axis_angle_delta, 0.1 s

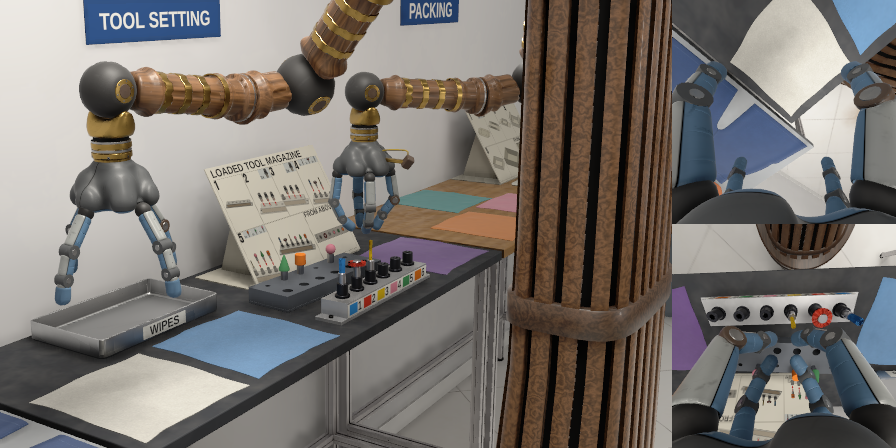R 434 -137 168, 0 0 -100, 72 69 0, 35, tips 0 -27 179, 27 0 179, 0 27 179, -27 0 179. L 438 569 231, 0 0 -100, 0 -100 0, 195, tips 0 110 179, 110 0 179, 0 -110 179, -110 0 179. Base. Camera -584 1523 648, 53 -81 -24, -84 -55 0

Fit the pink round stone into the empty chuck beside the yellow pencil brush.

right position: 2.9 -1.6 -0.9; rotation: 0.40 -0.69 -0.61 0.1; thumb: 0.0 0.1 -0.1; index: 0.0 0.0 0.0; middle: 0.0 0.0 0.0; ring: 0.0 0.0 0.0
left position: 0.0 0.0 0.0
base: 0.0 0.0 0.0
